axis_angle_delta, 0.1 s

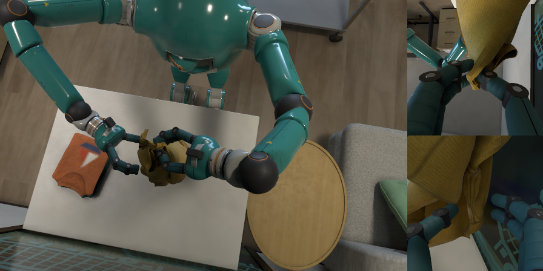R 547 -58 374, 45 89 0, 77 -39 50, 44, tips 0 -32 145, 12 30 147, -12 30 147. L 523 20 546, -15 -85 -51, 99 -17 -1, 0, tips 0 6 147, 12 -8 147, -12 -8 147. Base. Camera 615 136 1179, -20 -4 -98, -17 99 -1

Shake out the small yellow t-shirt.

right position: 0.1 0.3 0.1; rotation: -0.13 -0.51 -0.85 0.1; gripper: 4.5; thumb: 0.0 0.0 0.0; index: 0.0 0.0 0.0; middle: 0.0 0.0 0.0
left position: 0.0 0.0 0.0; thumb: 0.0 -3.5 -2.4; index: 0.0 2.7 -1.5; middle: 0.0 2.7 -1.5
base: 0.0 0.0 0.0
